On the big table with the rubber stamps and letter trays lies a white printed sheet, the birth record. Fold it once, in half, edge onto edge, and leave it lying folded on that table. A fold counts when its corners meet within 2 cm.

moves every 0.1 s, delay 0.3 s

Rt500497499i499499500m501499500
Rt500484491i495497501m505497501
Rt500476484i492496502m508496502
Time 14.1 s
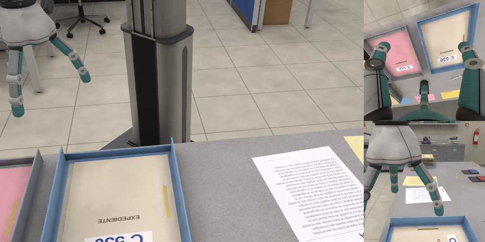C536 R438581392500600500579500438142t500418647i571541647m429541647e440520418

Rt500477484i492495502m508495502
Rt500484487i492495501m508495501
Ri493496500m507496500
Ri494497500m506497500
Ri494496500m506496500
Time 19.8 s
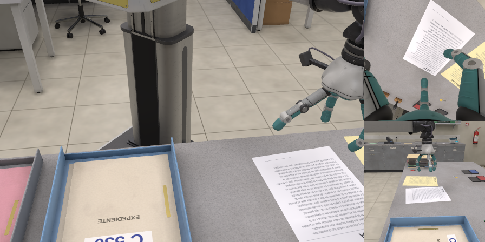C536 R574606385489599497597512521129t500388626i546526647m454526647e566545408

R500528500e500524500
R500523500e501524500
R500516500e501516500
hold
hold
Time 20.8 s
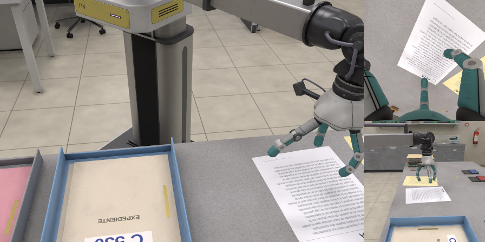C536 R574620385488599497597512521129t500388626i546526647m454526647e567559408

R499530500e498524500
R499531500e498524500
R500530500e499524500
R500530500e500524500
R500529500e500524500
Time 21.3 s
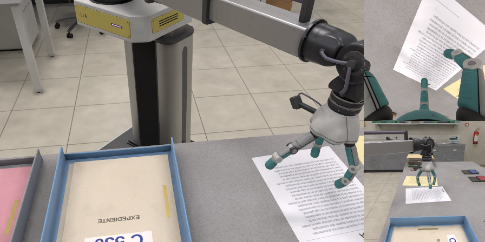C536 R574630385489599497597512521129t500388626i546526647m454526647e566569408

R500530500e500524500
R500527500e500524500
R500521501e501522500
R500512501e501512500
R500501499m501500500
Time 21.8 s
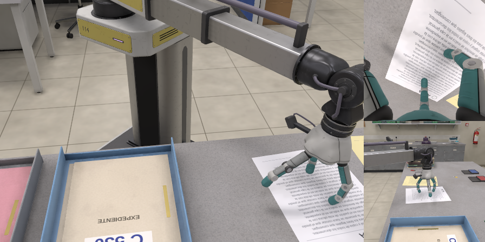C536 R574643385489599497597512521129t500388626i546526647m454526647e566582407

R500501500500500500500
hold
hold
hold
Ri490495500m509496500
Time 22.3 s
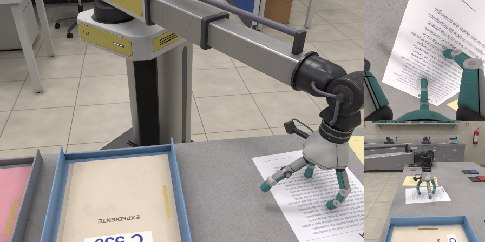C536 R574644385489599498597511521129t500388626i546526646m454526646e566583407

Ri487493501m514493501
Rm513493501
Ri493496501m508496501
Ri500500501m499500501
Ri504501501m495502501
Ri506501501m492503501
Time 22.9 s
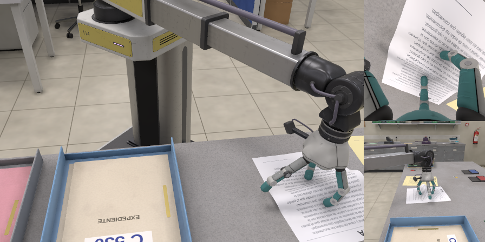C536 R575644385490599498597510521117t500388626i538522647m462521647e566583407

R500500499
hold
hold
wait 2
R500500499
Ri486494499m515494499
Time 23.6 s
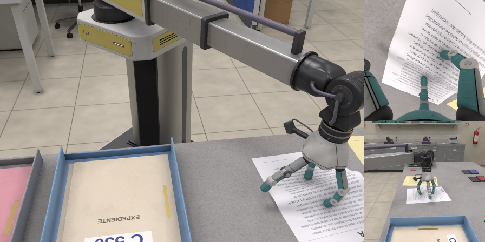C536 R574644385490599498597511521121t500388626i540522647m458522647e566583407

Ri485494499
hold
Ri497499501m503498501
Ri495498500m506497500
Rm506497499
R500500500i496498499m508496498
hold
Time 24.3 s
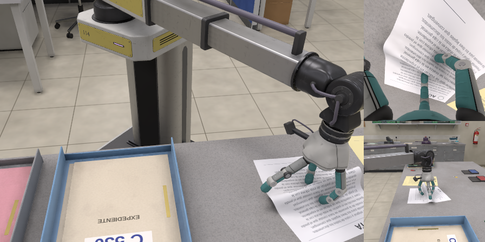C536 R574644385489599497597511521103t500388626i528516647m471517647e566583407

Rm504499499
hold
hold
Ri492495501m507495501
Ri490494500m509494500
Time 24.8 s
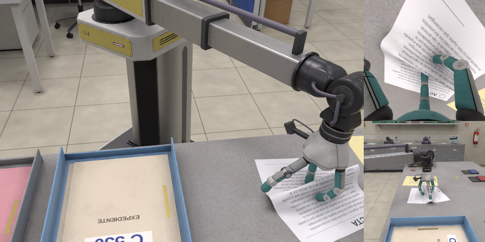C536 R574644385489599497597512521094t500388626i524514646m479513645e566583407

Ri489494499m510493499
Ri488493496m512493496
Ri488493495m512493495
Ri488493495m512493495
Ri490494496
Rm507497497
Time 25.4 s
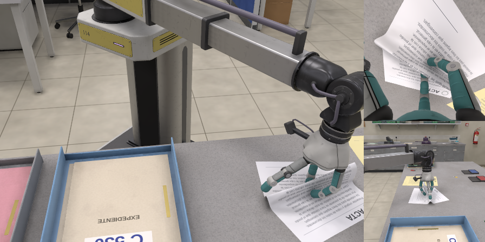C536 R574644385489599497597512521072t500388626i510506644m493504643e567583407

hold
hold
R499499501492500499500
R499497501484500497500
R499494503480500496500
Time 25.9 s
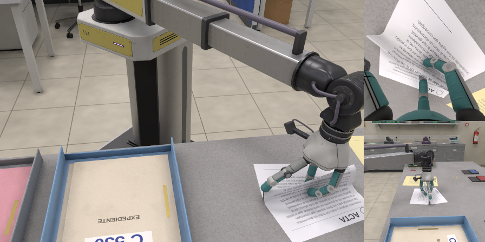C536 R574644385489599497597512521069t500388626i508501644m493500644e567583407

R500492500480500495500
R501489498480500495500
R501486498479500495500
R503483497479500495500
R503480495480500495500
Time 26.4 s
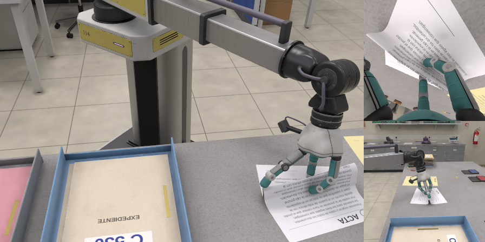C536 R575641384495594467598511518069t500388626i508501644m493500644e562583425

R504477492480500496500
R505475491480500496500
R507472489479500495500
R507470488479500495500
R507468487479500495500
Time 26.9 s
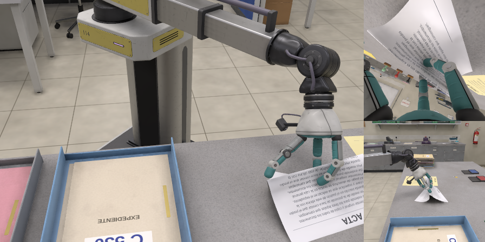C536 R577631380501577437599510514069t500388626i508501644m493500643e559583439

R507468487480500495500
R506469489482500496500
R505472491484500496500
R503480494489500497500
R501489497494500499500
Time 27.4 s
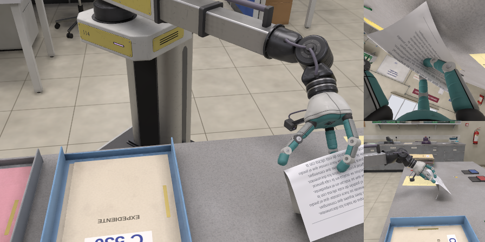C536 R580615373506551414599506511069t500388626i508501644m493500643e559583445

R500500500500500501500
R500510503505500501500
R498520506511500502500
R497527511515500503500
R496530517517500504500
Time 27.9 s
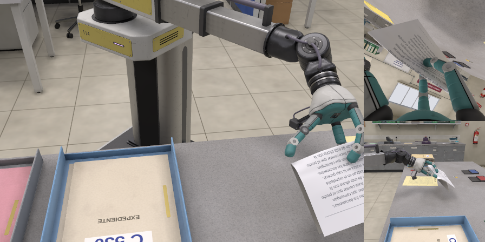C536 R581611372507545411599506511069t500388626i508501644m493500643e560583446

R495530523518500505500
R494527526517500504500
R494522525514500503500
R496513516509500502500
hold
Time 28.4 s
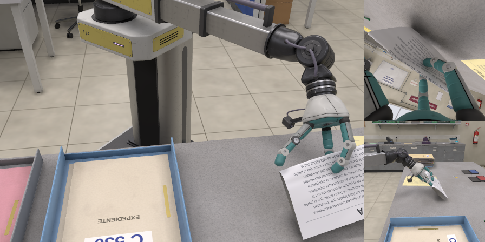C536 R579625381504568427599509513069t500388626i508501644m493500643e560583445

hold
R500499500
hold
hold
hold
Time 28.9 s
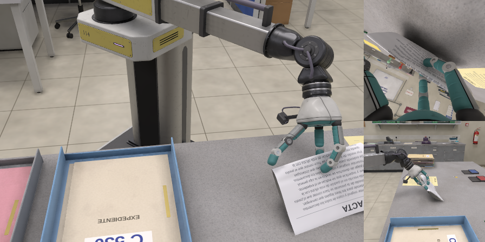C536 R578629386502574433599509513069t500388626i508501644m493500643e560583446

R500503500e500503500
R500510500e500510500
R500519500e500518500
R500525500e500523499
R499526500e500524499
R499522500e500523500
